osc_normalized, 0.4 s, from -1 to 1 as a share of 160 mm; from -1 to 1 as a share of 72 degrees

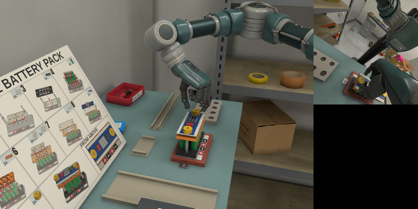R 455 -147 112, 0 1 -100, -100 3 0, 19, tips 15 23 124, 15 71 125, 6 44 74, -10 41 66, -21 39 59. Base. Camera 289 666 517, 30 -85 -44, -94 -33 0

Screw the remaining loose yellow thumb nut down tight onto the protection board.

[0.001, -0.001, 0.008, -0.002, 0.005, 0.593, 0.60, 0.000, 0.000, 0.000, 0.000, 0.000, 0.000, 0.000, 0.000, 0.000, 0.000, 0.000, 0.000, 0.000, 0.000, 0.000, 0.000, 0.000, 0.000]
